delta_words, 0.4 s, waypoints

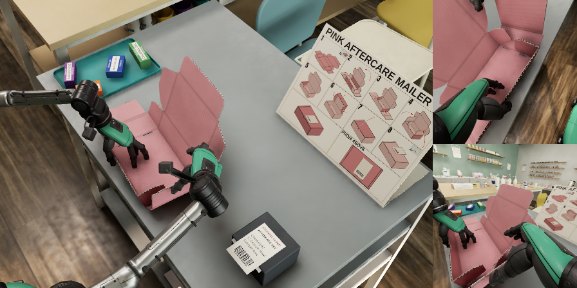R -79 938 680, -46 82 34, 36 -18 92, 95, tips 15 -10 124, 21 98 126, 4 103 125, -13 103 122, -27 99 105. L -282 1038 783, -33 93 -14, -93 -34 -10, 59, tips 22 -49 122, 21 -106 124, -6 -139 113, -12 -106 122, -28 -104 102. Base. Camera 1895, 0 78 63, 100 0 0

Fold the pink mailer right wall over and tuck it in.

R right 42 down 30 near 20 tipaway 2 cw 30 tipleft 19 close 1t500500500i500504498m500500500r500499500l499503498 L left 1 down 7 tipnear 1 tipleft 2 close 1t500500500i500500500m502501501r500500500 B500500500
